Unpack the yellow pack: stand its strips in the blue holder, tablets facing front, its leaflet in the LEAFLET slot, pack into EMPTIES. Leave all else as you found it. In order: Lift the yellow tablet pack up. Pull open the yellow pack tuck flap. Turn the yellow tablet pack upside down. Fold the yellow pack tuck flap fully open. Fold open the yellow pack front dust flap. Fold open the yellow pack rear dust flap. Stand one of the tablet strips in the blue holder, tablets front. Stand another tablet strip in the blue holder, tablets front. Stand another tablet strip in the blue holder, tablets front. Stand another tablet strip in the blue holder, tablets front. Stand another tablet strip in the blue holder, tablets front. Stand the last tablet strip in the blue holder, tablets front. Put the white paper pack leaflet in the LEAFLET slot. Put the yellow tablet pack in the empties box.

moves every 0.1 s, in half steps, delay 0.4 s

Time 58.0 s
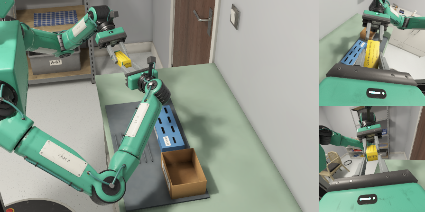C538 R474724600447509584585502553036e465753475 L469724609544551426414500449037e391757695

R489472512e513482509
R487478518
R489486514
R491492508500500500540
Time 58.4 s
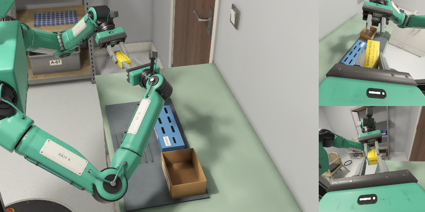C538 R475717598447509584585502553036e467749475 L469724609544551426414500449037e391757695

R493496502500500500540
R496496499500500500540
R498498499500500500524
hold
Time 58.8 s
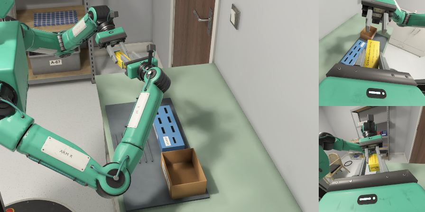C538 R473713602447509584585502553036e469746477 L469724609544551426414500449037e391757695

hold
R497500498500502500500
R494506495500508500500
R491514496500514500500
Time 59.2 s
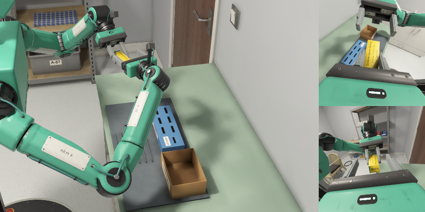C538 R473712602447509584585502553086e470746478 L469724609544551426414500449037e391757695

R486526495501524498500
R484534491502530497500
R486536489502528497500
R487530491501520498500
